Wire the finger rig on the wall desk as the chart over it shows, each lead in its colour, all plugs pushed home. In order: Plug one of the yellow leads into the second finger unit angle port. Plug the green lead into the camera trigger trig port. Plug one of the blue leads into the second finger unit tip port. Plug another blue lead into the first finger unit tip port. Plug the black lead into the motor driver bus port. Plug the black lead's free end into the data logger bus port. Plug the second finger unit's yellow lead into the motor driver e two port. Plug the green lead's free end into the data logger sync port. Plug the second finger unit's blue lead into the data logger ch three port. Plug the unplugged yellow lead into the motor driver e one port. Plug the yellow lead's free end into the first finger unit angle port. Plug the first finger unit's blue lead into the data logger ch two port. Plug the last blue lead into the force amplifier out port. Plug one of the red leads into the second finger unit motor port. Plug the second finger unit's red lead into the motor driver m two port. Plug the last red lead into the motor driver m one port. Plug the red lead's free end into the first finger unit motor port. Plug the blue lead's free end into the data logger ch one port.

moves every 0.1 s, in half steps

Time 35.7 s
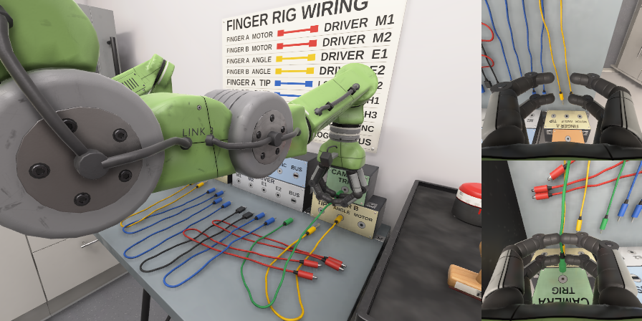C518 R557565372500600499424501565000t518492631i518505631m482512630r482490630e502513319 L446558422501600500423500564021t518518631i518482631m482482631r482518631e401518363

Ri500485490
R500500500i500485490
R500502500
hold
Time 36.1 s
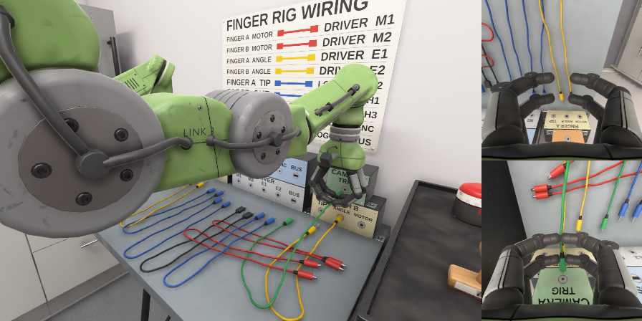C518 R557566373500600499424501565000t518492632i518505631m482512630r482490630e502514319 L446558422500600500423500564021t518518631i518482631m482482631r482518631e401518363

hold
hold
hold
hold
R501496502
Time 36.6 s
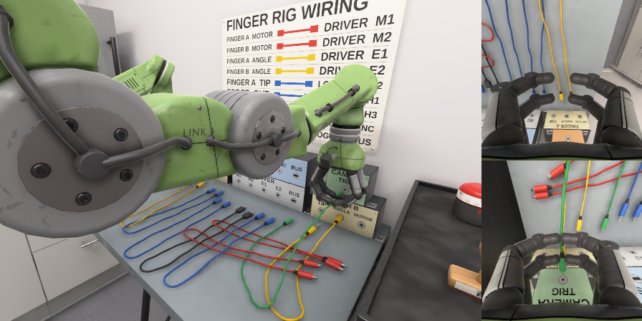C518 R557566373500600499424501565000t518492632i518505631m482512630r482490630e502514319 L446558422500600500423500564021t518518631i518482631m482482631r482518631e401518363

R505494506503498500500
R506494508
R508496506
R505500506
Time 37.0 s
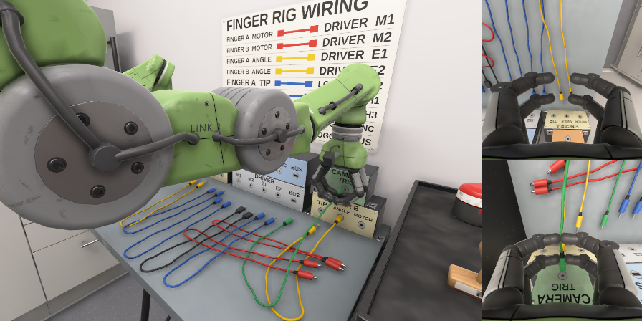C518 R559565374500600500424500565000t518492632i518505631m482512630r482490630e504513320 L446558422500600500423500564021t518518631i518482631m482482631r482518631e401518363

R506500508
R506500508
R506498508
R506494508i500484489r500514492
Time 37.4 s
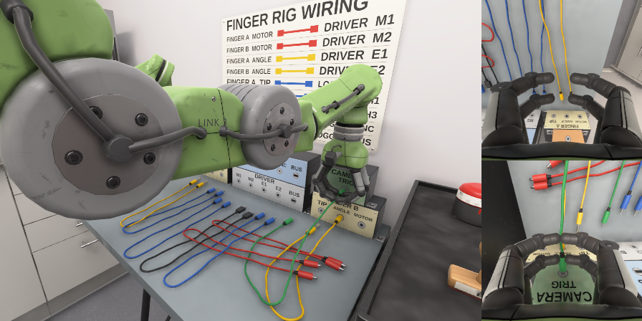C518 R560566376500600500424500565000t518492632i518505631m482512630r482489630e505512322 L446558422501600500424500564021t518518631i518482631m482482631r482518631e401518363

R506494510t500513491i500481487m500484490r500517490
R508494512t500515489i500479484m500481487r500519487
R509494511t500516488i500477482m500478486r500522485
R510492512t500518486i500474479m500476483r500524483
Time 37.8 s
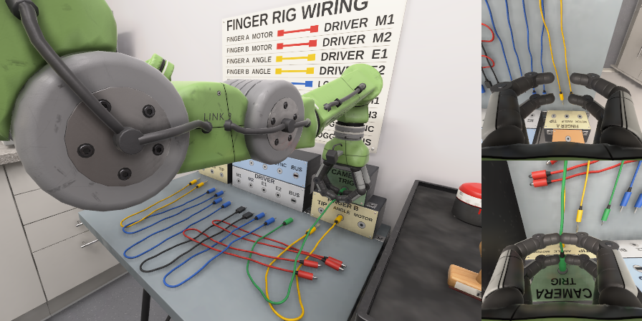C518 R561565377500600500424500565000t518492632i518505631m482512630r482490630e506511323 L446558422501600500424500564021t518518631i518482631m482482631r482518631e401518363

R513492515t500519484i500472476m500474480r500526480
R512494514m500474480
R509492511
R500498500
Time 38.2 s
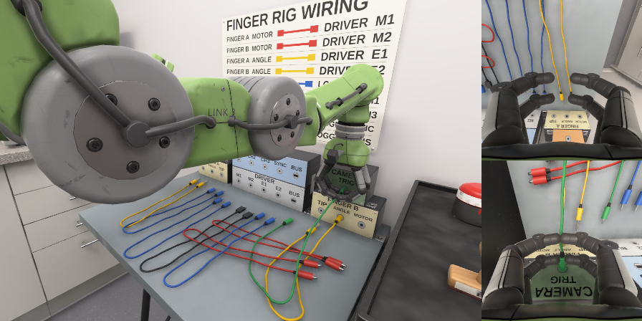C518 R561565378499600500424500565000t518492632i518505631m482511630r482490630e507510324 L446558421501600500424500564021t518518631i518482631m482482631r482518631e401518363

hold
R500498500500500500500
hold
hold
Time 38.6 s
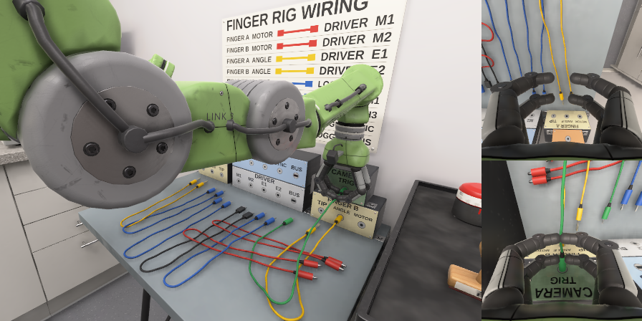C518 R561566378500600500424500565000t518492632i518505631m482511630r482489630e507511324 L446558422500600500423500564021t518518631i518482631m482482631r482518631e401518363

hold
R497494500
R496494498t500519485i500473477m500475481r500526481
Rt500513489i500481484m500481487r500519486
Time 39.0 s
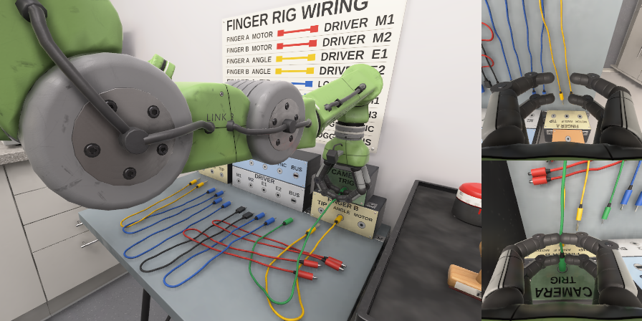C518 R561565378500600500424500565000t518492632i518505631m482511630r482489630e506511324 L447558422500600500423500564021t518518631i518482631m482482631r482518631e401518363

Rt500500496i500498495m500495496r500505496
Rt500491499i500511499m500506500r500494500
R497496497t500490499i500514499m500507500r500492500
Rt500490501i500515501m500508501r500492500
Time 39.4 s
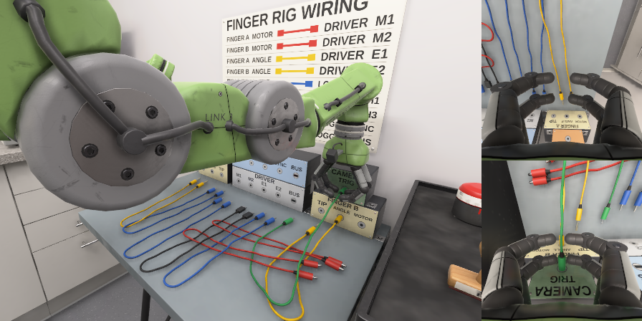C518 R561565378500600500424500565015t518483630i518515630m482516630r482484630e506511323 L446558422500600500423500564021t518518631i518482631m482482631r482518631e401518363

Rt500496501i500507501m500504501r500495501
Ri500501501r500499501
Rt500501500r500501500
hold
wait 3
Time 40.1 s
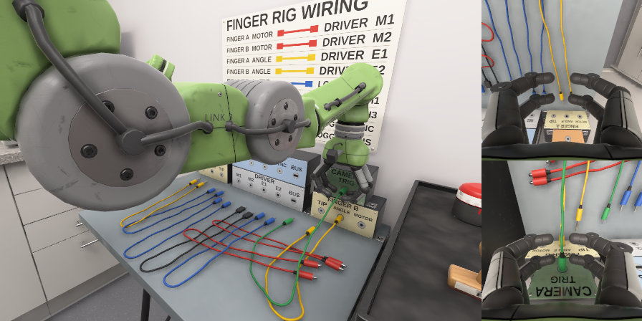C518 R561565377500600500424500565020t518482631i518518631m482519631r482482630e506511323 L446558422500600500423500564021t518518631i518482631m482482631r482518631e401518363

hold
R497496497
hold
hold
hold
